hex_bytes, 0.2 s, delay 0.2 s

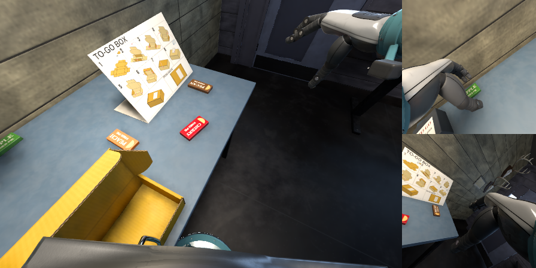R 232 193 349, -16 90 41, -32 -44 84, 96, tips 16 -12 123, 21 105 125, 4 107 125. L -638 351 311, 5 97 23, 85 8 -53, 64, tips 15 -7 124, 21 -86 126, 4 -87 125. Base. Head 4 54. Camera 1325, 0 81 59, 100 0 0

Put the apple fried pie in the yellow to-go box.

8008008008008008000088008008008008008008008008006ED6C595780F8097D5532800800800800800800800800800800800800800800
